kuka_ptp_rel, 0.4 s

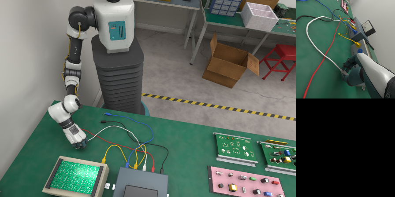R joints 9 21 102 36 -68 -40, 498 -300 30, 18 -13 -98, 77 64 5, 8, tips 13 35 124, 24 58 125, 5 58 125, -10 43 56, -22 42 51. Torso joints 333. Base. Camera 894 -105 870, -58 23 -78, 28 96 8

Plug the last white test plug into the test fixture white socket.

PTP_REL {A1 -0.13, A2 -0.41, A3 -1.32, A4 -0.03, A5 1.11, A6 -0.74}
GRIP(0.0)
SET_thumb({thumb_x 0.5, thumb_y 1.0, thumb_z -1.0})
SET_middle({middle_x 0.6, middle_y -0.2, middle_z -0.1})
